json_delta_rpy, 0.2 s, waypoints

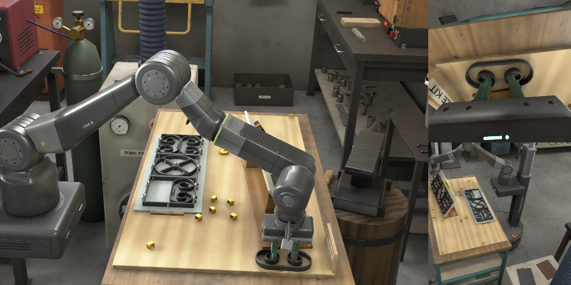R 718 -158 29, 1 26 -97, -100 2 0, 33. Base. Camera 577 -1251 858, -3 90 -44, 100 4 3

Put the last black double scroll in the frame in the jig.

{"arm": {"position": {"x": -0.4, "y": -2.5, "z": 11.8}, "rotation": {"roll": 0.0, "pitch": -0.2, "yaw": 0.0}, "grip": 0.18}, "base": {"forward": -0.2, "left": 0.1, "turn_left": 0.0}}
